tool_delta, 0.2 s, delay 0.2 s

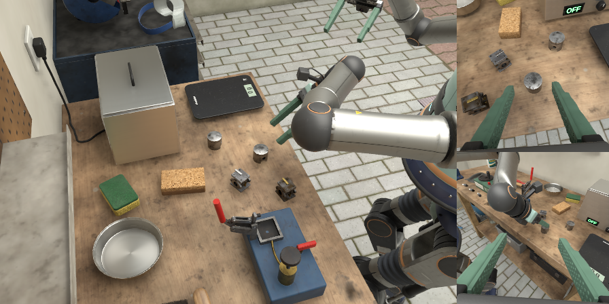R 294 560 947, -50 46 -73, -81 4 58, 80. L 126 734 766, -68 73 -12, -17 1 99, 58. Camera 830, 0 73 69, 100 0 0

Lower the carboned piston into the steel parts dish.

R500500500 L488501526501499498500
